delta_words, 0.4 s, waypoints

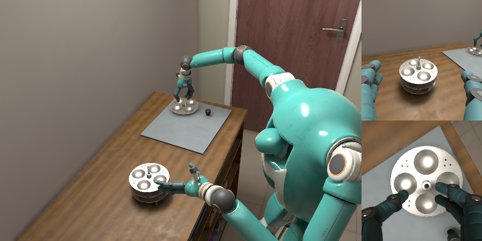R -14 1009 1620, -11 99 13, 81 1 58, 43, tips 0 -30 145, 12 29 147, -12 29 147. L -37 871 874, -63 25 73, 76 -1 65, 126, tips 0 75 145, 12 -74 147, -12 -74 147. Base. Camera 1091, -2 58 81, 100 3 0

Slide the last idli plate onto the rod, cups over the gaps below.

R right 4 down 2 away 9 cw 2 tipright 1 open 1t500499500i500500500m500500500 L right 0 B500500500
